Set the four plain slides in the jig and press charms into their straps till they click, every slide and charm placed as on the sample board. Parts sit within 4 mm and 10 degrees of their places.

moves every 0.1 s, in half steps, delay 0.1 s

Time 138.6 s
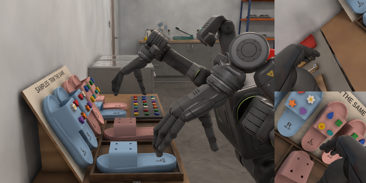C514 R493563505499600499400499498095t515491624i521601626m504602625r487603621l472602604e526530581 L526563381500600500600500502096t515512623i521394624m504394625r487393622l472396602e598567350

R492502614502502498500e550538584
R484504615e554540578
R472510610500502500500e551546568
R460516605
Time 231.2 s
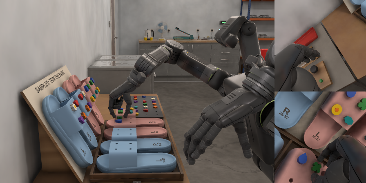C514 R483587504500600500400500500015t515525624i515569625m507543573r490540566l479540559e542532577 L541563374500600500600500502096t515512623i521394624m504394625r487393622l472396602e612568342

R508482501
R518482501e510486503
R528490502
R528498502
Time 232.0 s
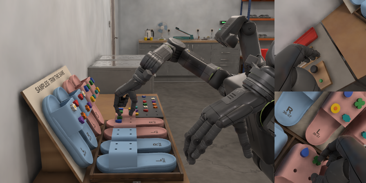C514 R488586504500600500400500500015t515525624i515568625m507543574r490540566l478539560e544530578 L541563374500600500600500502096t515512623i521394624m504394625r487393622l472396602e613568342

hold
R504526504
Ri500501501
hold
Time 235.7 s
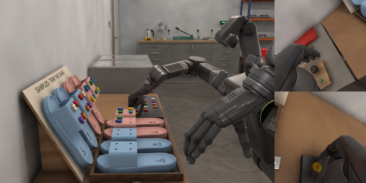C514 R498605568500600500408500540009t515530624i515564625m507543569r490540561l479540555e579555613 L541563374500600500600500502096t515512623i521394624m504394625r487393622l472396602e612568342

R502494500m500500497r500501498l500501498
R502482500
R502464496
R505446486i501493498m500501499r500501499l500501499
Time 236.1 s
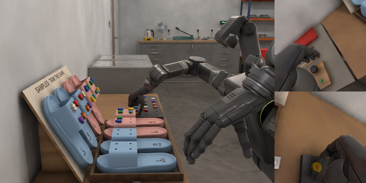C514 R498604568500600500408500540008t515530624i516564625m507544565r490541559l478541553e579555613 L541563374500600500600500502096t515512623i521394624m504394625r487393622l472396602e612568342

R513434463
R523428435e470452478
R526430416e460438469
R523438407e451432458
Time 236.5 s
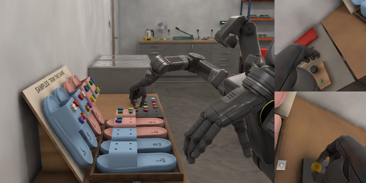C514 R501592560500600500408500540009t515530624i516564625m507544564r490542558l478542552e576549611 L541563374500600500600500502096t515512623i521394624m504394625r487393622l472396602e612568342

R513450399e440434447
R504462392e433432433
R492476389e427438422
R482484388498502500500e426444410
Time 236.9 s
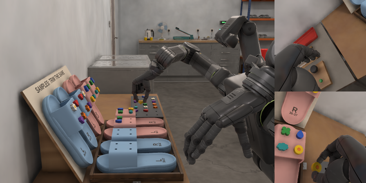C514 R504581539500600500408500540009t515530624i516564625m507544564r490542558l478542552e564534600 L541563374500600500600500502096t515512623i521394624m504394625r487393622l472396602e612568342

R478494388e429456407
R476502390e433468403
R472504394t502507498e439476401
R473506400
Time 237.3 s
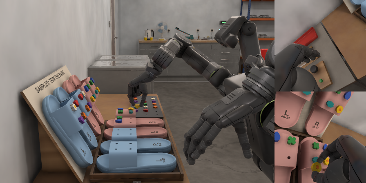C514 R499580515500600500409500540009t515530624i516564625m507544564r490542558l478542552e549524580 L541563373500600500600500502096t515512623i521394624m504394625r487393622l472396602e612568342

R478504416
R484502441
R491502465
hold
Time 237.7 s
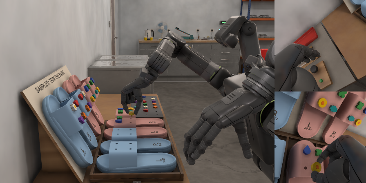C514 R494581497500600500409500540009t516530624i516564625m507544564r490542558l478542552e540523563 L541563373500600500600500502096t515512623i521394624m504394625r487393622l472396602e612568342

hold
hold
hold
R502506502
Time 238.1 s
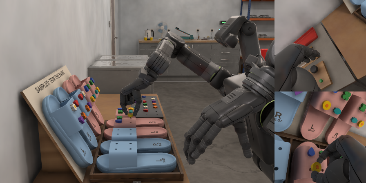C514 R494582495500600500409500540009t516530624i516564625m507544564r490542558l478542552e539523561 L541563374500600500600500502096t515512623i521394624m504394625r487393622l472396602e612568342

R502516502
R502522502
R502520502
R502516502
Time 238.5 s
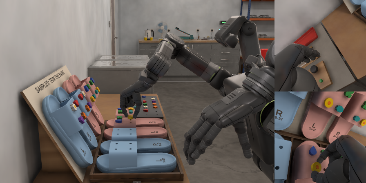C514 R494585495500600500409500540009t516530624i516564625m507544564r490542558l478542552e538524561 L541563373500600500600500502096t515512623i521394624m504394625r487393622l472396602e612568342

R502512502
R504508502
hold
hold
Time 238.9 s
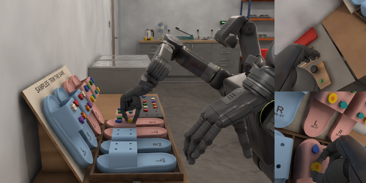C514 R494588495500600500409500540009t516530624i516564625m507544564r490542558l478542552e537525561 L541563374500600500600500502096t515512623i521394624m504394625r487393622l472396602e612568342

hold
Rt500503499i500497499
Rt500499500i500499500
Ri500501500
Rt500498500i500502500
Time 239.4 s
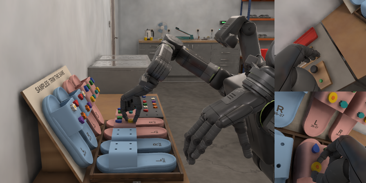C514 R494588495500600500409500540010t516530624i515564625m507544564r490542558l478542552e537525561 L541563374500600500600500502096t515512623i521394624m504394625r487393622l472396602e612568342

Rt500498500i500502500
Rt500497500i500502500
Rm500500501r500500501l500500501
Ri500501500m500499505r500500502
Rm500499507r500497504l501497503
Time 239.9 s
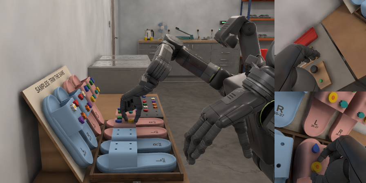C514 R494588495500600500409500540015t516526624i515567625m507544565r490542558l478542553e537525561 L541563374500600500600500502096t515512623i521394624m504394625r487393622l472396602e612568342

Rm499499507r500497504l500499503
R500496500m499500502r500498504e502492494
Rt499499500m500500502l500500502
R502492502m500500502r500500502
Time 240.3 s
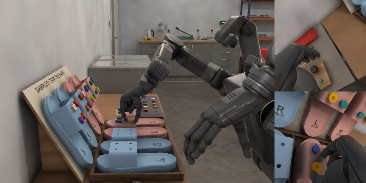C514 R494588495500600500409500540014t516526624i516568625m506543571r490539563l478540556e538525561 L541563374500600500600500502096t515512623i521394624m504394625r487393622l472396602e613568342

R502490504l500500502
R504484502r500501501l500500502
R508480499m500501501r500501501
R516482495r500501502l501499502
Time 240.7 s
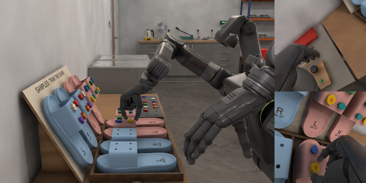C514 R494586495500600500409500540015t515525624i516568626m506543573r490539564l478540558e538524561 L541563374500600500600500502096t515512623i521394624m504394625r487393622l472396602e613567342

R527490490
R527500490
R516506495
R506516498
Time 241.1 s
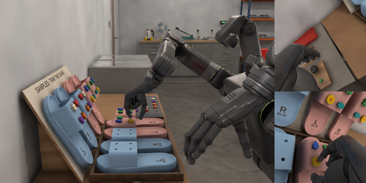C514 R498584493500600500409500540016t515525624i516568625m506544574r490540566l479539560e539522560 L541563373500600500600500502096t515512623i521394624m504394625r487393622l472396602e613567342

R502528500
R502528502
R504528502i499501500
R504526502i499502501
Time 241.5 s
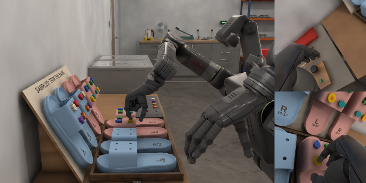C514 R498586493497600499409498541015t515525624i515567625m506544574r490540566l479539560e538523559 L541563374500600500600500502096t515512623i521394624m504394625r487393622l472396602e613567342

hold
hold
R506510502i500503502
R506494504
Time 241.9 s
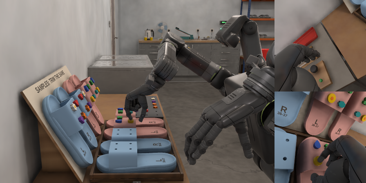C514 R498586492497600500409497541015t515525624i515567625m506544574r490540566l479539560e538523559 L541563374500600500600500502096t515512623i521394624m504394625r487393622l472396602e613567342

R503472518500498494500i500503501e515486513
R501454538
R503460568500492500500i500499499
R503482594500486500500
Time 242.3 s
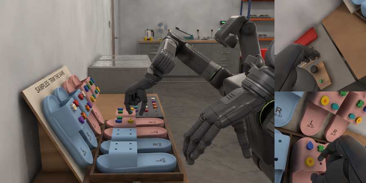C514 R498580498500600500408500539017t515525624i515570626m506544574r490540566l479539560e541521563 L540563373500600500600500502096t515512623i521394624m504394625r487393622l472396602e612567342

R502494608498484500500
R500498610500484500500e559534605
R500498606500484500500e563536593
R502498606500486498500e566544587
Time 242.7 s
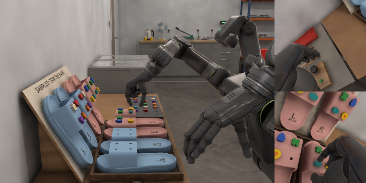C514 R498579520500600500404500528016t515525624i515568625m506544574r490540566l479539560e551527585 L541563374500600500600500502096t515512623i521394624m504394625r487393622l472396602e613568342

R502498608500486500500e568552581
R502500610500486500500e571556573
R502500608500486500500
R502502608500486500500
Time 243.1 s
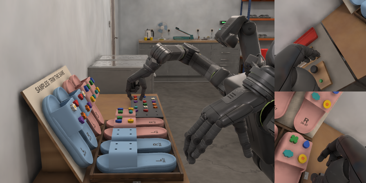C514 R498579542500600499402500518016t515525624i515568625m506544574r490540566l479539560e566537602 L541563374500600500600500502096t515512623i521394624m504394625r487393622l472396602e613568342

R500504606500486500500
R500508606502484500500
R500514606502484500500
R502522604500486500500
